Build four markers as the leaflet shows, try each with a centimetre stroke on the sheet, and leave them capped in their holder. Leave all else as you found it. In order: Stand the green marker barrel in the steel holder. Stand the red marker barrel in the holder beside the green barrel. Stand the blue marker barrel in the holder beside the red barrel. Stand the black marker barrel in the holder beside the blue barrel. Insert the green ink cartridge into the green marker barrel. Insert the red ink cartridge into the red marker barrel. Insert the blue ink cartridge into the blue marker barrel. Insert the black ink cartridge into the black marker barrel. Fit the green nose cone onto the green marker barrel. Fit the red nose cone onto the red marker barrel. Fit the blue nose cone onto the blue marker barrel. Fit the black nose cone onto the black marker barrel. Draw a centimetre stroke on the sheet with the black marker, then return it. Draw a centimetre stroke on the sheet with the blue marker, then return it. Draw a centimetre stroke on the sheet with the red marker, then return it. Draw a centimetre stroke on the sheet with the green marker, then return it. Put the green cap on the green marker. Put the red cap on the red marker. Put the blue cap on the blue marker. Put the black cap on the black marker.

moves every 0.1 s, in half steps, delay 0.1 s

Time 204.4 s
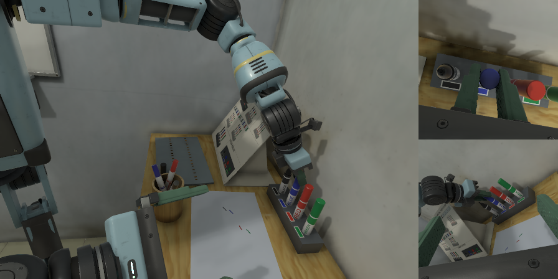C530 R510564299586509551533565432110e387550261 L575595368551586507512501401020e507500409

hold
L497518503
L497506503
L499496502
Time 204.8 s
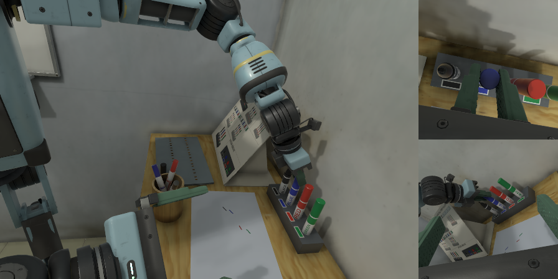C530 R510564299586509551533565432110e387550262 L575595368551586507512501401020e508499409

L501488503499500502500
hold
L500492500
L500498500
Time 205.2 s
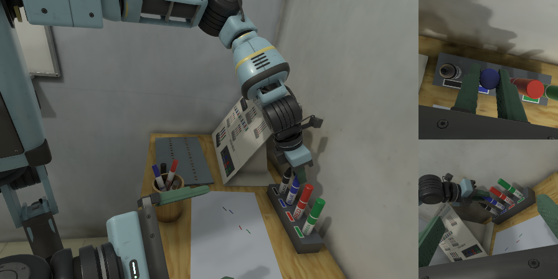C530 R510564299586510551533565432110e387550261 L575593368550587507512500401020e508496409

hold
hold
L500504500
L500508500
L500510500
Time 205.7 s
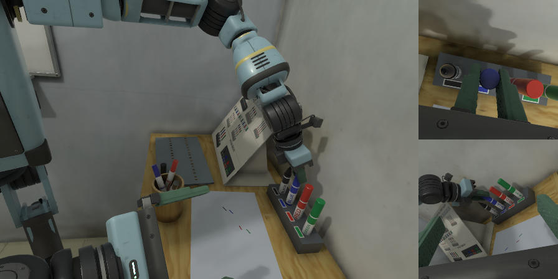C530 R510564299586510551533565432110e387550261 L575593368550587507512501401020e508496409

L500508500500500500510
hold
hold
hold
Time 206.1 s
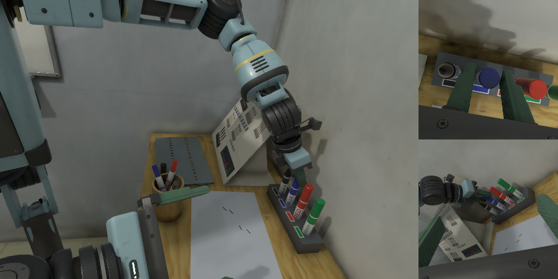C530 R510564299586510551533565432110e387550261 L575595368550587507512500401030e508498409

L500496500
L494472499
L485448500500498500500
L469434506500488500500
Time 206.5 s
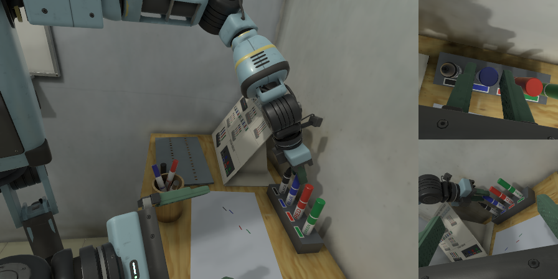C530 R511564299586510551533565432110e387550261 L574590368550586507512500401030e508495409

L453440517500476500500
L436466533500456500500
L423498547499438502500
L419514552499430502500
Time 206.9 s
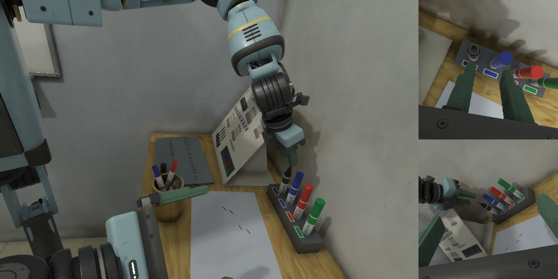C530 R510564299586510551533565432110e387550261 L560581374546586521542500409030e505479409

L419516550500428500500
L418518548500428500500
L419518546499428502500
L417518545501428503500
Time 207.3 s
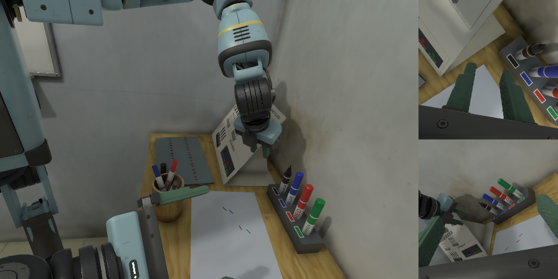C530 R510564299586510551533565432110e387550261 L545584384532586539578500438030e505479409

L416518544501428503500
L415518541500430500500
L411518540500430500500
L403522537499428502500
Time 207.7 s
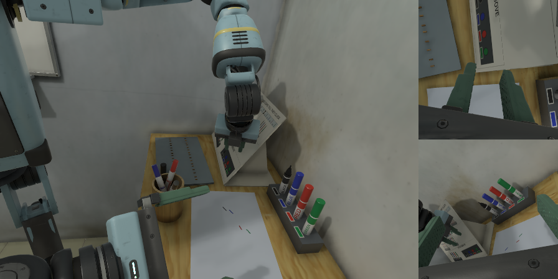C530 R510564299586510551533565432110e387550261 L524588394504586550600500492030e504479410

L400524535499430502500
L390526533499430502500
L381530529500430500500
L372536519500432500500
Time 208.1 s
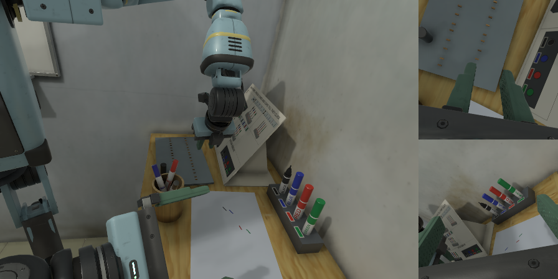C530 R510564299586510551533565432110e387550261 L504593400481586546593500538030e504478410

L372540510499436502500
L384548506499444502500
L409554504500456500500
L445556502500474500500
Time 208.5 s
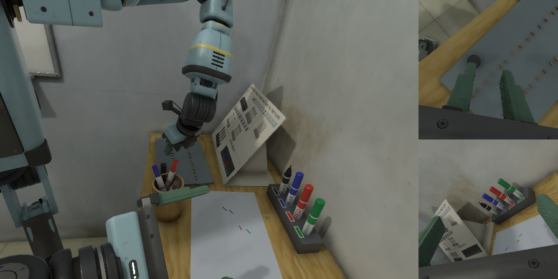C530 R510564299586510551533565432110e387550261 L476603403462586533565500576030e505484412

L478550501500490500500
L494530499
hold
hold
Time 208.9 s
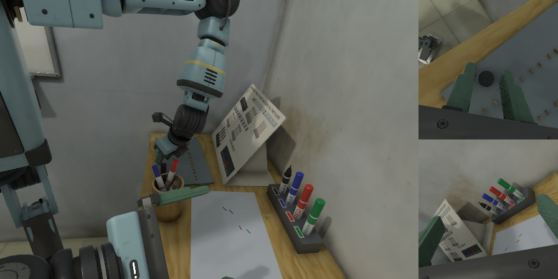C530 R510564299586510551533565432110e387550261 L473610403460586531561500579030e505491412

hold
L501516498
L503530499
L500534500499498502500
L500530500
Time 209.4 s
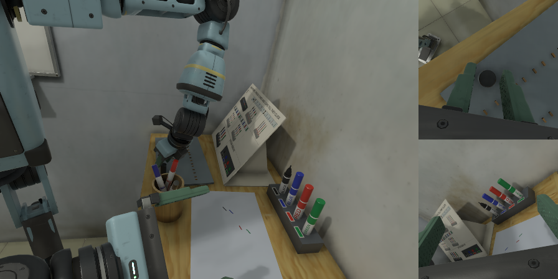C530 R510564299586510551533565432110e387550261 L473613403460586531561500579030e505494412

L500524500
L500518500
L500512500
L500508500500500500470
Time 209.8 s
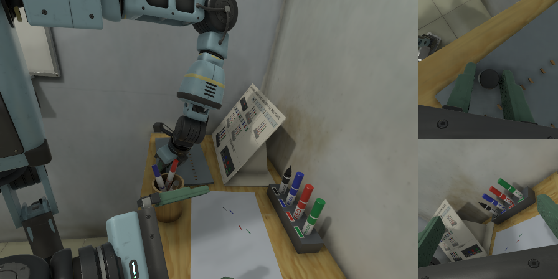C530 R510564299586510551533565432110e387550261 L473619403459586531561501579030e505500412

hold
hold
hold
L500496500
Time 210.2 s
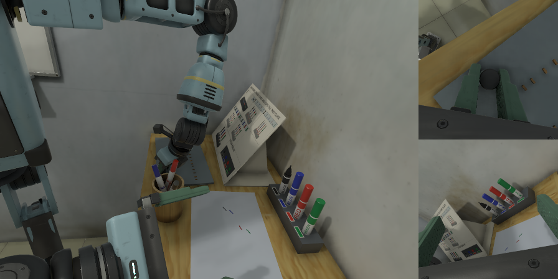C530 R510564299586510551533565432110e387550261 L473620403459586531561501579020e505500412

L500472500
L502444501500502500500
L512424498500504500500
L527420494500510500500
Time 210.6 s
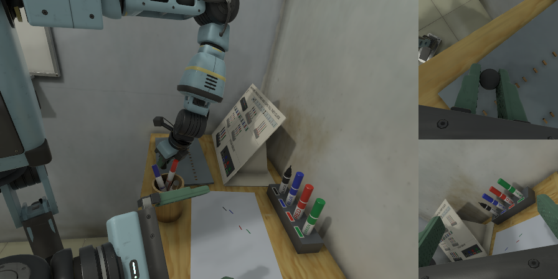C530 R510564299586510551533565432110e387550261 L474612403460586531562501579020e505494412

L559426489500524500500e489432500
L593438481500536500500e488454503
L614446478500544500500
L626450476500548500500
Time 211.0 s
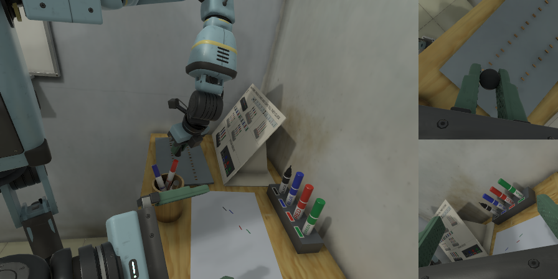C530 R510564299586510551533565432110e387550261 L489597400467586538576501565020e503480412

L631452474500550500500
L632456472500550500500
L632462472500550500500
L635466471501550498500
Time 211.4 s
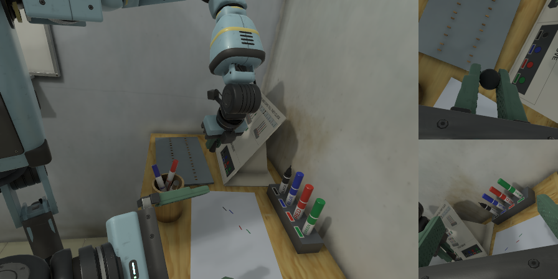C530 R510564299586510551533565432110e387550261 L520586393484587547596502529020e504479411

L635472471501552498500
L637478470501552498500
L637484470501552498500
L635488469501552498500
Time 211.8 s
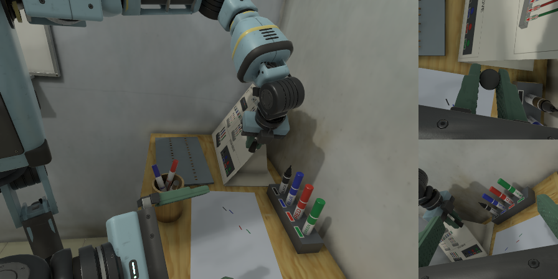C530 R510564299586510551533565432110e387550261 L546581388501587550600502496020e506487410

L623494473501548498500
L604504475501540498500
L566522483499526497500
L533536490499514497500
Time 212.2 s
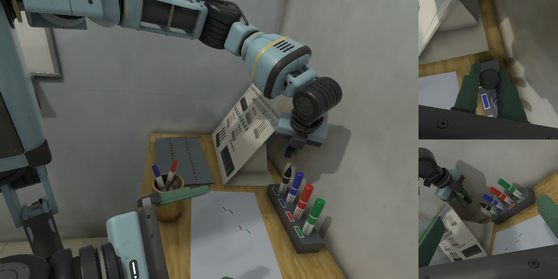C530 R510564299586510551533565432110e387550261 L570580382516587547594502465020e508504407

L512528497
L503512499501502498500
hold
hold
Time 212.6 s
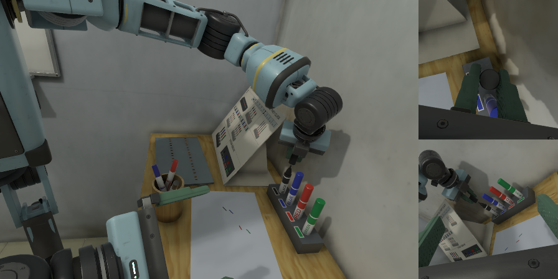C530 R510564299586510551533565432110e387550261 L573585381519587546592501461020e509510405

L498508499501500498500
L499516497503500499500
L501524498503500499500
L502524501
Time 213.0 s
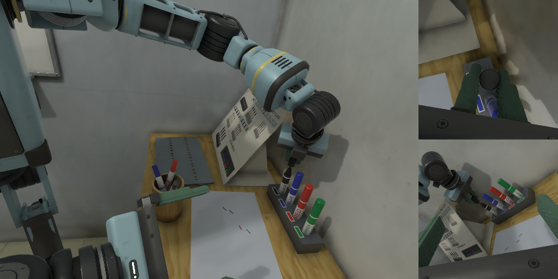C530 R510564299586510551533565432110e387550261 L572587381519586547592501461020e509512404

L500526500
L500528500
L500530500
L500530500
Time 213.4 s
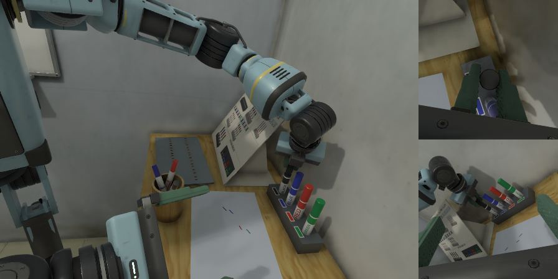C530 R510564299586510551533565432110e387550261 L572594381519586547592501461020e508517402

L500526500
L496530498
L497530501
L497528501
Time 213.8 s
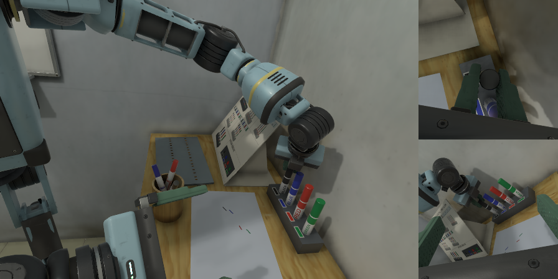C530 R510564299586509551533565432110e387550261 L573595381521585548592500461020e508519402

L497518501
L497508501
L499498502
L499490502
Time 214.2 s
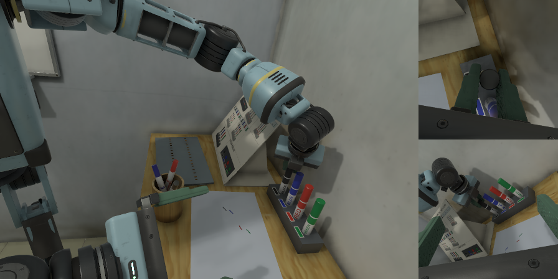C530 R510564299586510551533565432110e387550261 L572594381520586547592501461020e508518402

L499488502
L500492500
hold
hold
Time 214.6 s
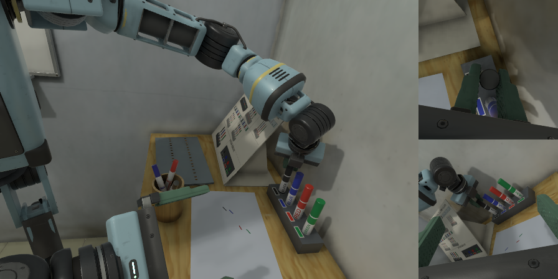C530 R510564299586510551533565432110e387550261 L572593381520586547592501461020e508516403

L500504500
L500508500
L500508500
L500506500500500500510
hold
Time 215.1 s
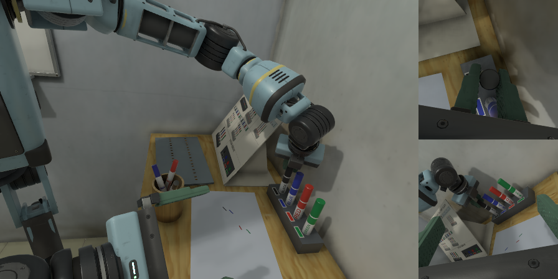C530 R510564299586510551533565432110e387550261 L572594381520586547592501461020e508517402

hold
hold
L500496500
L498474495
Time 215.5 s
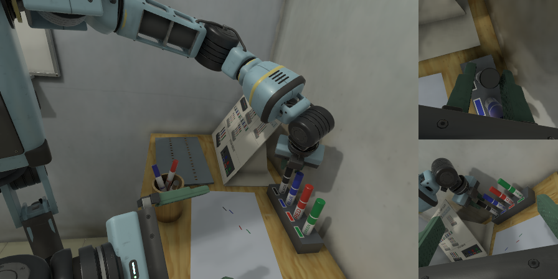C530 R510564299586510551533565432110e387550261 L572594381520586547592501461030e508517402

L495450487
L492430479
L488422473500500500540
L482418457500500500540
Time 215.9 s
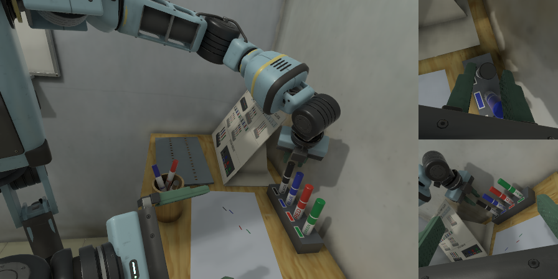C530 R510564299586510551533565432110e387550261 L571585378520586547592500461030e509512404

L476422444499500502540
L478440449501500503535
L485462465
L492482483500498500500
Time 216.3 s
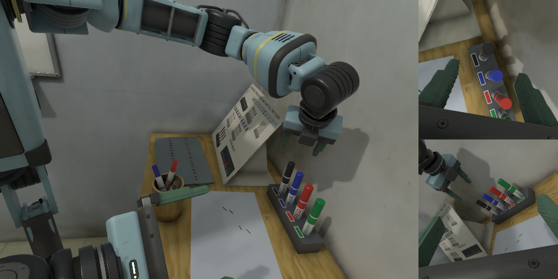C530 R510564299586510551533565432110e387550261 L567568367519586547592501460080e510510402

hold
L500500500500500500500
hold
hold
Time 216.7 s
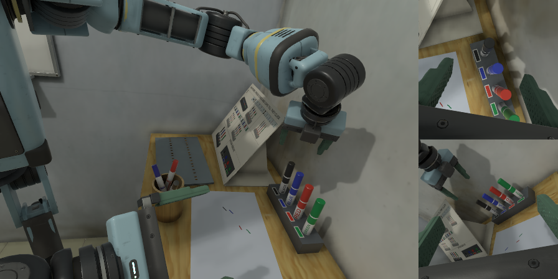C530 R510564299586510551533565432110e387550261 L566566366519586547592501461080e510511402

hold
hold
hold
hold
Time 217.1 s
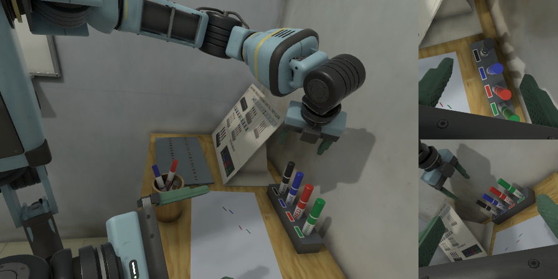C530 R510564299586510551533565432110e387550261 L566567366519586547592501461080e510511402

hold
hold
hold
hold
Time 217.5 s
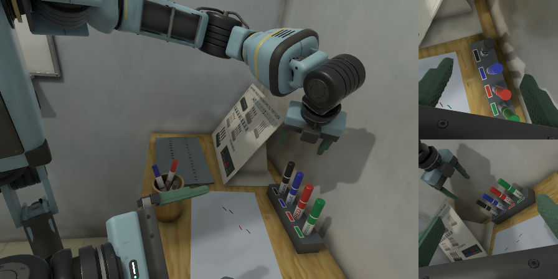C530 R510564299586510551533565432110e387550261 L566567366519586547592501461080e510511402

done
